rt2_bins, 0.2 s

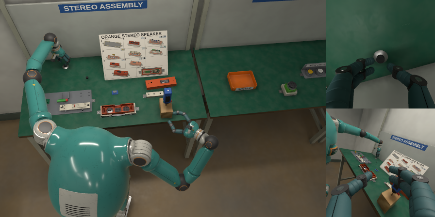R 291 -374 245, 48 87 -7, 80 -41 43, 35, tips 0 -26 145, 12 25 146, -12 25 146. L 699 391 52, 11 -6 -99, 16 99 -4, 26, tips 0 22 146, 12 -21 147, -12 -21 146. Base. Camera -468 -360 1591, 51 3 -86, 14 -99 5

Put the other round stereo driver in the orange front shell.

0 128 128 128 128 128 128 184 128 128 128 128 128 128 128 128 128 127 128 127 128 128 128 203 128 128 128 128 128 128 128 128 128 128 128 128
